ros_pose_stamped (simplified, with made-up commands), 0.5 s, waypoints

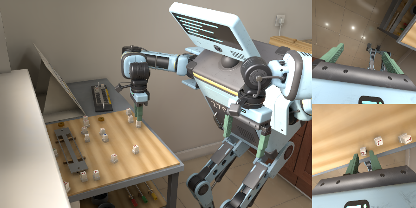R 423 -231 61, 1 0 -100, -27 -96 -1, 31. L 420 323 229, 0 0 -100, 0 -100 0, 110. Base. Camera 1058 786 697, -52 -73 -43, -82 57 3
right_pose: {position: {x: 0.4232, y: -0.2313, z: 0.0613}, orientation: {x: -0.990, y: 0.139, z: -0.004, w: 0.002}}
right_gripper: {position: 0.0310}
left_pose: {position: {x: 0.4205, y: 0.3231, z: 0.2290}, orientation: {x: -1.000, y: -0.001, z: 0.000, w: 0.000}}
left_gripper: {position: 0.1100}
base: {forward: 0.0000, left: 0.0000, turn_left: 0.000}

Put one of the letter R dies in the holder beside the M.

right_pose: {position: {x: 0.4247, y: -0.2314, z: 0.0393}, orientation: {x: -0.990, y: 0.139, z: -0.005, w: 0.002}}
right_gripper: {position: 0.0011}
base: {forward: 0.0001, left: -0.0002, turn_left: 0.000}
